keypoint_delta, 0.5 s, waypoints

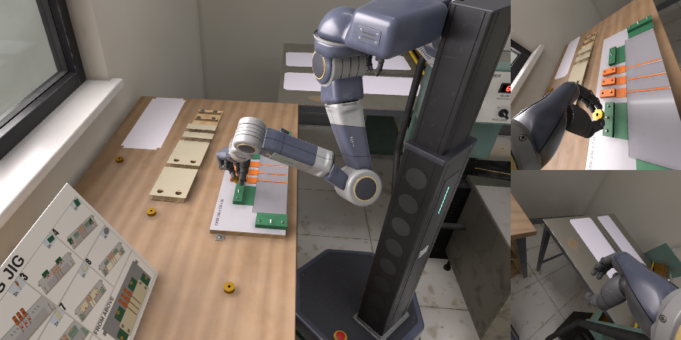R 455 583 1426, 0 100 0, -33 1 94, 37, tips 15 21 125, 24 73 126, 6 72 125, -10 41 66, -21 39 59. L -42 676 871, 0 100 1, 41 0 -91, 17, tips 15 -29 124, 23 -61 125, 6 -62 125, -11 -42 56, -22 -42 51. Base. Camera 1578, 0 60 80, 100 -1 0

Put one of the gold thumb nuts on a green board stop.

R500500500501500496498500504t500500500i500499500m500500500r500500500l500500500 L501515501493500513506500486t502478493i498510497m500511495r500500500l501500500 B500500500
